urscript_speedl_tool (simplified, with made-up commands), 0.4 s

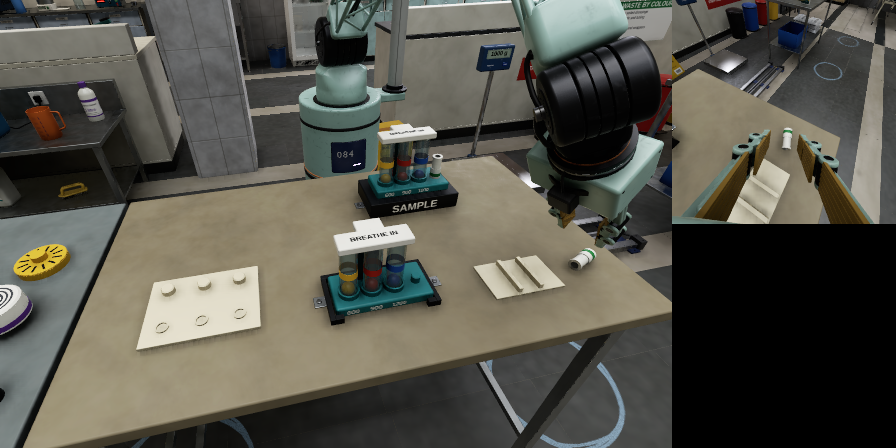R 428 393 488, 50 79 35, 56 2 -83, 54. Base. Camera 1369, -2 61 79, 100 2 0

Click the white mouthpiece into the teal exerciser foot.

speedl(in_tool([-0.003, 0.013, 0.064, 0.01, 0.06, -0.03]), a=5)
rq_move(177)
set_base([0.000, 0.000, 0.000])
